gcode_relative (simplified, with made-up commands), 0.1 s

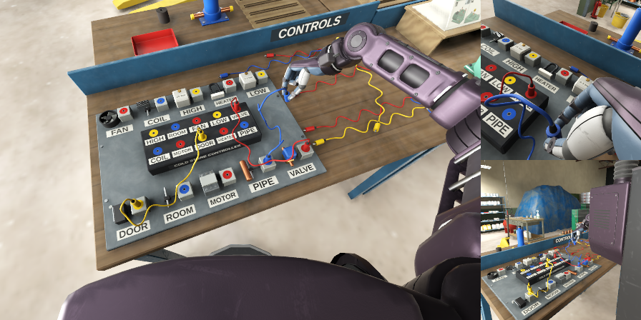R 548 -130 171, -31 33 -89, 85 52 -10, 4, tips 12 28 104, 13 51 105, 5 38 53, -9 36 47, -18 35 43. Base. Head 0 62. Camera 116 -3 608, 47 0 -88, 0 -100 0

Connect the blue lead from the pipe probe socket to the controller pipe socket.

G91 G1 X-2.7 Y23.6 Z-7.5 A3.4 B1.4 C0.5 S0.0
